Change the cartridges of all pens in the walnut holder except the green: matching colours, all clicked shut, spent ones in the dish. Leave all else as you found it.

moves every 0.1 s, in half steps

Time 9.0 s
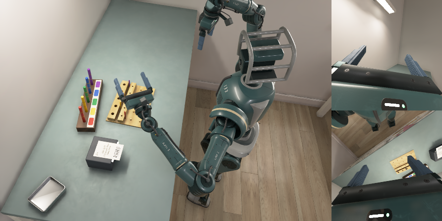C552 R560680488500600500453500412110e617662520 L477693442457464583587508549110e552733342

L476572583509506435500e451510527
L488574583501506442500e455504526
Re502494504 L498578580495504446500e459496526
Re500500502 L510578574491504450500e463490526
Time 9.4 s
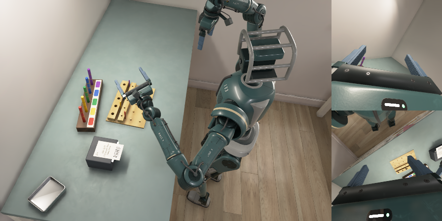C552 R560680488500600500453500412110e617661521 L475708458449484584584472546110e542734348

L518576567488502455500e469488526
L519574557486502459500e473484523
L520566545484502467500e479482519
L520558535485500473500e481486517
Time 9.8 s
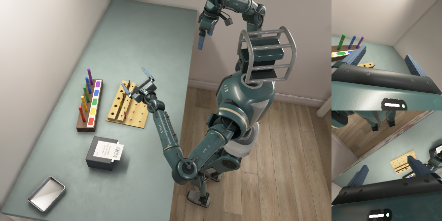C552 R560680488500600500453500412110e617662521 L480723470449508585574455549110e536730353

L519550527487500477500e485488515
L517540519489500481500e489486513
L513528513491500486500e492486508
L508520508494498492500
